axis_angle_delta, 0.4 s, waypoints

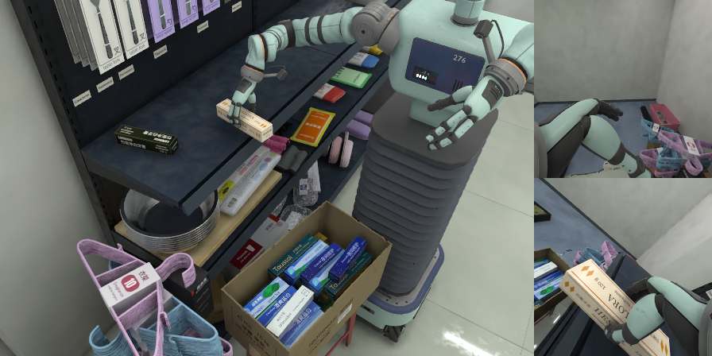R 408 -420 1019, -2 6 -100, 99 -13 -2, 40, tips 13 14 104, 18 67 105, 3 68 105. L 547 111 1333, 24 -66 -71, -94 -34 0, 81, tips 13 10 103, 18 -89 104, 3 -90 105. Camera 1202 243 1792, -58 -42 -70, -60 80 1

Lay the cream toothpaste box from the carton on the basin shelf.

right position: -2.9 -5.4 -1.1; rotation: -0.10 -0.11 -0.99 9.6; gripper: 2.6; thumb: 0.1 1.1 -0.2; index: 0.0 -0.8 -0.1; middle: 0.0 -0.4 -0.1
left position: 0.0 0.0 0.0
